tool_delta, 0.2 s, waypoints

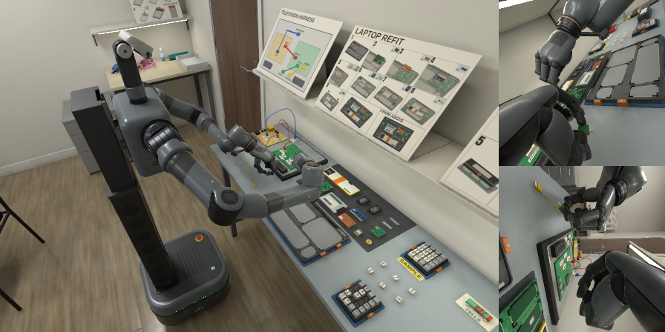R 203 761 942, 49 64 60, -65 -19 74, 0, tips 13 47 105, 24 46 107, 6 44 75, -13 40 67. L 38 809 962, 16 98 -13, -94 19 29, 1, tips 17 -33 108, 25 -56 109, 6 -44 66, -13 -41 58. Base. Camera 877, -4 62 78, 100 6 0

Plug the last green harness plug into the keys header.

R500500500t504495502i500504502m500500500r500500500 L474500489506487510499t502490496i499510494m500500499r500500499 B500500500
